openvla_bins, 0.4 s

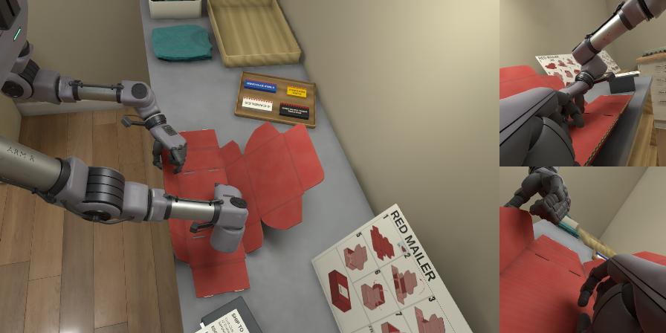R -95 105 1126, -18 21 96, 10 -97 23, 0, tips 14 36 108, 22 58 110, 5 43 74, -11 40 66, -27 38 59. L -237 16 1103, -3 95 32, -85 -19 49, 30, tips 15 -15 109, 24 -76 110, 5 -43 74, -11 -40 66, -27 -37 59. Base. Camera 986, 12 -58 -80

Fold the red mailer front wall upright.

128 128 128 128 128 128 42 130 128 128 128 128 128 128 128 128 128 128 128 128 128 128 160 120 131 128 119 131 74 128 127 128 128 128 128 128 128 128 128 128 128 128 128 128 128 128 128
